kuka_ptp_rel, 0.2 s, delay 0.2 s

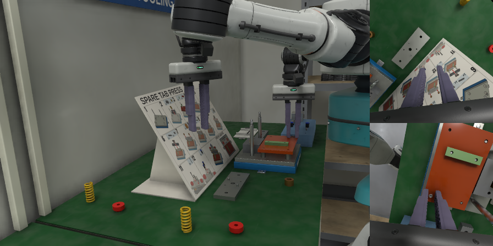R joints 95 23 -103 122 -92 79 -23, 317 -49 78, 0 0 -100, 85 53 0, 15. L joints 128 75 -121 122 101 -91 30, 361 340 178, 0 0 -100, 25 97 0, 26. Torso joints 332. Base. Camera -244 907 370, 74 -64 -22, -66 -75 -6

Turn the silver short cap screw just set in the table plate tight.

R: PTP_REL {A1 -0.04, A2 0.12, A3 0.05, A4 0.05, A5 -0.03, A6 0.01, A7 -23.43}
L: PTP_REL {A1 0.01, A2 -0.06, A3 0.02, A4 -0.02, A5 0.04, A6 -0.02, A7 0.02}
